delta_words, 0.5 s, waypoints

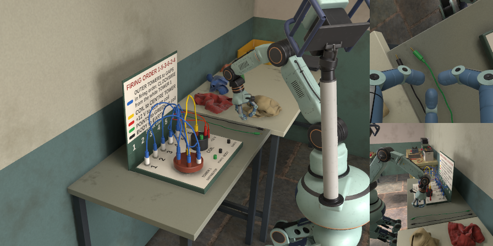R 318 945 1858, 33 94 -11, -94 32 -10, 21, tips 0 -19 132, 16 9 132, -16 10 133. Base. Camera 1048, 0 47 89, 100 0 0

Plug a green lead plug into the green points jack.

R right 48 down 61 away 14 tipaway 8 cw 4 tipright 19 open 1t500500500i501500500m501499500
